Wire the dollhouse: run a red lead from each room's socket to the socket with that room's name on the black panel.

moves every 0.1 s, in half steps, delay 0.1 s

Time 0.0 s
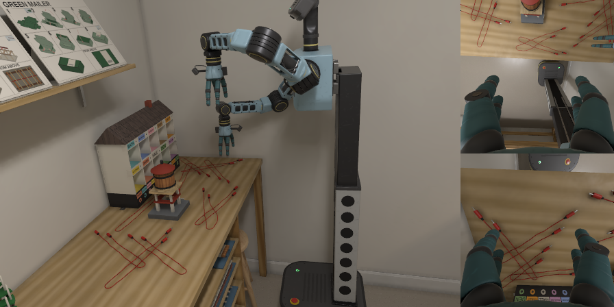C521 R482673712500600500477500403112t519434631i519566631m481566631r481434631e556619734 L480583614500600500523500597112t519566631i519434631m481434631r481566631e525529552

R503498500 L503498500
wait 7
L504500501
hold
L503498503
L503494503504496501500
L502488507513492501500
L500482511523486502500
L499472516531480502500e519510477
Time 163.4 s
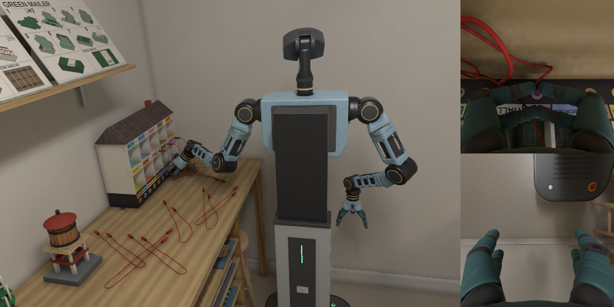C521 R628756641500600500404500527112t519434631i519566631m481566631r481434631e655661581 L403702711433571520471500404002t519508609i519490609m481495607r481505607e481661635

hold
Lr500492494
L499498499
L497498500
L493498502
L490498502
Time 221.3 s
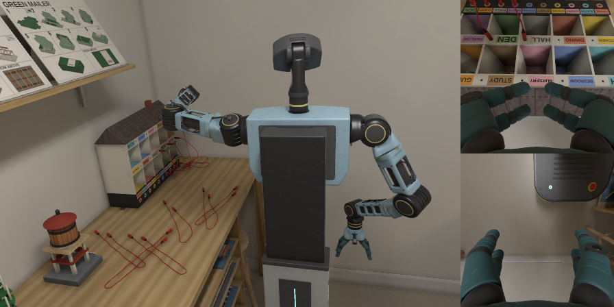C521 R612756582500600500404500527112t519434631i519566631m481566631r481434631e639661522 L406625689426564521473500404018t519517609i519483609m481483609r481517609e436594602

hold
hold
hold
hold
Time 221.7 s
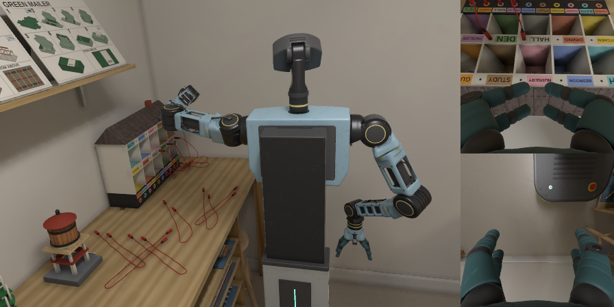C521 R612756582500600500404500527112t519434631i519566631m481566631r481434631e639661522 L406624689426564521473500404018t519517609i519483609m481483609r481517609e436594601

hold
hold
Le500508503
Le499520504
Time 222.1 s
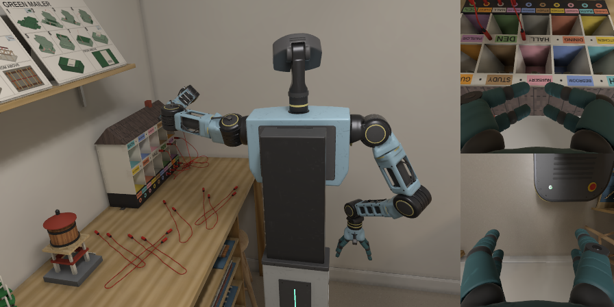C521 R612756582500600500404500527112t519434631i519566631m481566631r481434631e639661522 L406624689426564521473500404018t519517609i519483609m481483609r481517609e436594601

Le499528504
Le499528504
Re500500500 Le502528504
Re499500501 Le503528506
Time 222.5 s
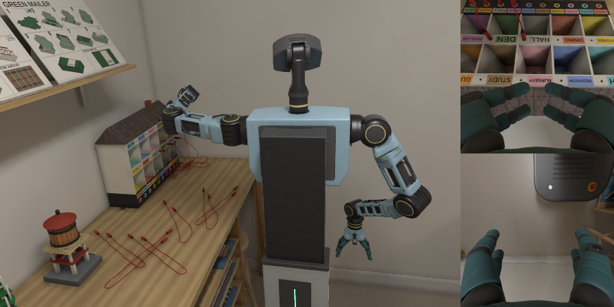C521 R612756582500600500404500527112t519434631i519566631m481566631r481434631e639661522 L406624689427564521473500404018t519517609i519483609m481483609r481517609e436598602

Re497500500 Le504530507
Le507530507
Le507532507
Le509536508
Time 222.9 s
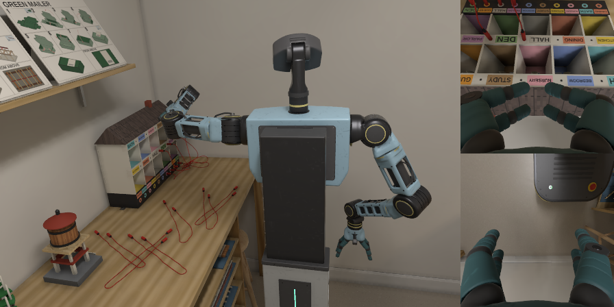C521 R612756582500600500404500527112t519434631i519566631m481566631r481434631e638661522 L406624689427565521473500404018t519517609i519483609m481483609r481517609e437603602

Le512544511
L503498497e514548511
Le520554516
Le527560520
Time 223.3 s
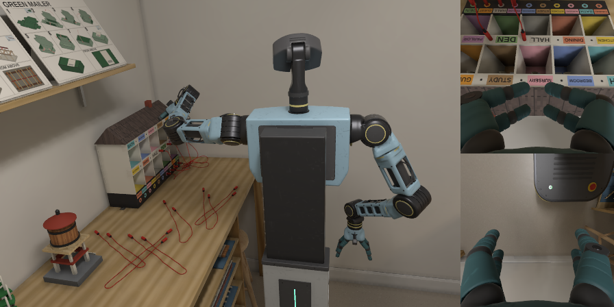C521 R612756582500600500404500527112t519434631i519566631m481566631r481434631e638661522 L406624689427565521473500404018t519517609i519483609m481483609r481517609e438609604

Le536566523
L500498497e546570527
L498498496e556570531
Le565568533
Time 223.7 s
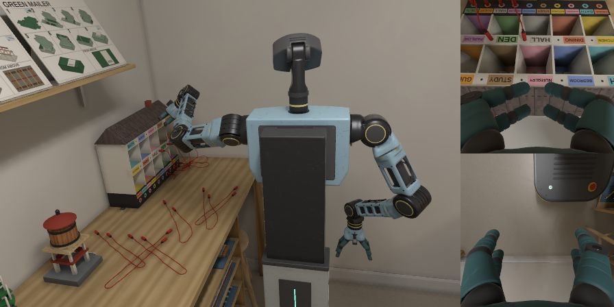C521 R612756582500600500404500527112t519434631i519566631m481566631r481434631e638661522 L406624689427565521472501404018t519517609i519483609m481483609r481517609e443619607

Le556550528
hold
hold
L501496496
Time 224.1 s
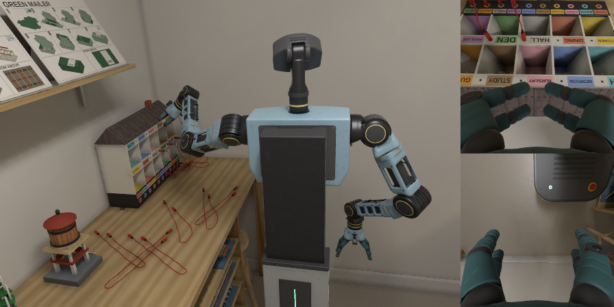C521 R612756582500600500404500527112t519434631i519566631m481566631r481434631e638661522 L406625689427565521473500404018t519517609i519483609m481483609r481517609e452628612

hold
hold
L504498496
L505508483500508500500
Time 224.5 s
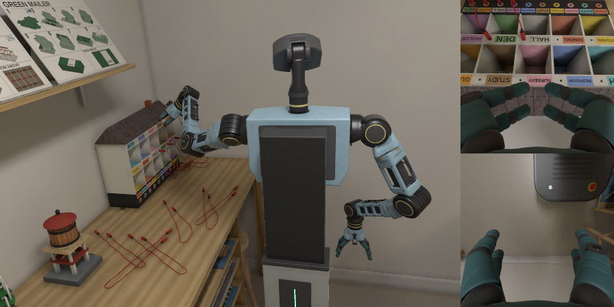C521 R612756582500600500404500527112t519434631i519566631m481566631r481434631e638661522 L406625689426564521473500404018t519517609i519483609m481483609r481517609e452629612

L509524464499518499500
L511546436500528497500
L513566413500534497500e478586392
L514580398500534497500
